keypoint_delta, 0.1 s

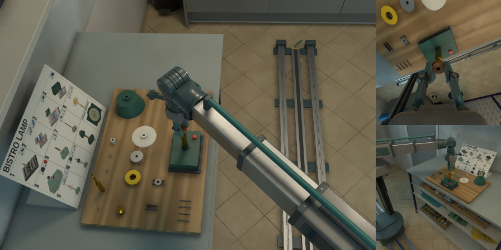R -103 1016 626, 0 100 0, 48 0 88, 27. Base. Camera 1218, -7 85 53, 100 8 0

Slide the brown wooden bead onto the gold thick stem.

R500503500505500509495500491 B500500500
